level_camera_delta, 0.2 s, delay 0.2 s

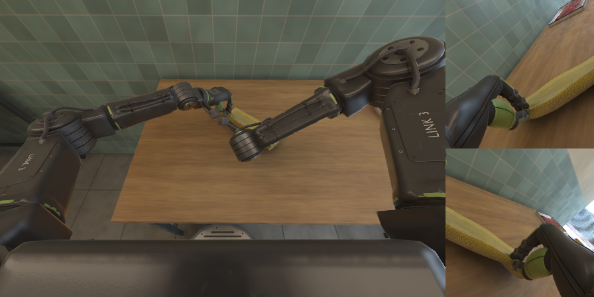R 154 473 352, 21 94 28, 66 -35 67, 0, tips 11 35 125, 24 48 125, 6 52 126, -10 43 56, -22 42 51. L 18 475 488, 26 94 20, -67 32 -67, 0, tips 17 -36 125, 24 -51 126, 7 -52 125, -10 -43 56, -22 -42 51. Base. Head 0 57. Camera 546, 0 84 54, 100 0 0

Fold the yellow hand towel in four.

R494507494501500499499t505521493i497491497m499490494r500500499l500500500 L494507494502500498500t500480492i497510496m499509495r500500500l500500500 B500500500
